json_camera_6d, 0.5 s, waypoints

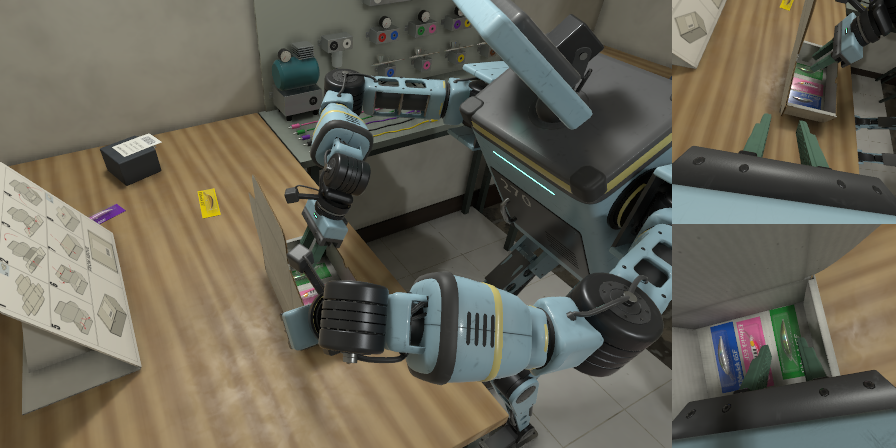R -63 72 971, -40 80 44, -37 -58 72, 37. L -35 139 683, -26 19 95, 91 -26 31, 36. Base. Camera 1550, -1 -77 -63
{"right": {"position": [-0.063, 0.072, 0.971], "rotation": [-0.835, -0.130, -0.535, -0.374, -0.580, 0.724], "gripper": 0.037}, "left": {"position": [-0.035, 0.139, 0.683], "rotation": [-0.309, -0.945, 0.107, 0.914, -0.264, 0.307], "gripper": 0.036}, "base": [0.000, 0.000, 0.000]}

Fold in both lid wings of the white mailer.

{"right": {"position": [-0.081, -0.023, 0.954], "rotation": [-0.734, 0.006, -0.679, -0.585, -0.513, 0.628], "gripper": 0.037}, "left": {"position": [-0.035, 0.139, 0.683], "rotation": [-0.309, -0.945, 0.108, 0.914, -0.264, 0.307], "gripper": 0.036}, "base": [0.000, 0.000, 0.000]}
